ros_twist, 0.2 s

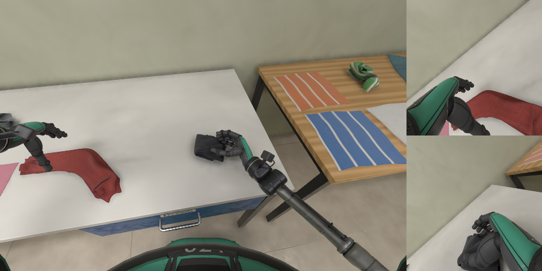R 456 -50 865, 30 94 -18, 95 -31 -1, 57, tips 15 11 124, 21 83 125, 4 83 125, -13 83 122, -27 85 109. L 375 438 938, 0 -1 -100, -98 -18 0, 96, tips 15 12 123, 21 -106 124, 4 -106 125, -12 -107 122, -28 -105 102. Base. Head 0 49. Camera 104 0 1359, 61 0 -79, 0 -100 0

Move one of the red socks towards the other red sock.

right_twist: {linear: {x: 0.000, y: -0.005, z: -0.002}, angular: {x: 0.00, y: 0.00, z: 0.00}}
right_gripper: {position: 0.056}
right_thumb: {thumb_x: 0.000, thumb_y: 0.000, thumb_z: 0.000}
right_index: {index_x: 0.000, index_y: 0.000, index_z: 0.000}
right_middle: {middle_x: 0.000, middle_y: 0.000, middle_z: 0.000}
right_ring: {ring_x: 0.000, ring_y: 0.000, ring_z: 0.000}
right_little: {little_x: 0.000, little_y: 0.000, little_z: 0.000}
left_twist: {linear: {x: 0.000, y: 0.000, z: 0.000}, angular: {x: 0.00, y: 0.00, z: 0.00}}
left_gripper: {position: 0.096}
left_thumb: {thumb_x: 0.000, thumb_y: 0.000, thumb_z: 0.000}
left_index: {index_x: 0.000, index_y: 0.000, index_z: 0.000}
left_middle: {middle_x: 0.000, middle_y: 0.000, middle_z: 0.000}
left_ring: {ring_x: 0.000, ring_y: 0.000, ring_z: 0.000}
left_little: {little_x: 0.000, little_y: 0.000, little_z: 0.000}
cmd_vel: {linear: {x: 0.000, y: 0.000}, angular: {z: 0.00}}
head: {pan: 0.00, tilt: 0.00}
